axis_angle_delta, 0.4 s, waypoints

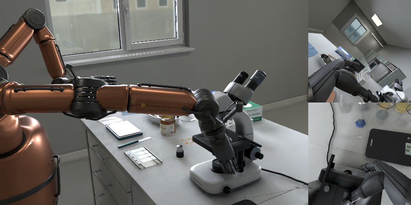R 645 -509 123, 64 51 -57, -17 -64 -75, 81, tips 13 -10 103, 18 89 104, 3 90 105, -11 90 102. L 469 101 261, 33 -94 11, -94 -32 9, 81, tips 13 10 103, 18 -89 104, 3 -89 105, -11 -90 102. Camera 61 -1190 573, 42 86 -30, 89 -46 -5

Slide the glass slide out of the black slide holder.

right position: 0.0 0.0 -0.6; rotation: -0.27 -0.88 -0.40 0.1
left position: 0.0 0.0 0.0
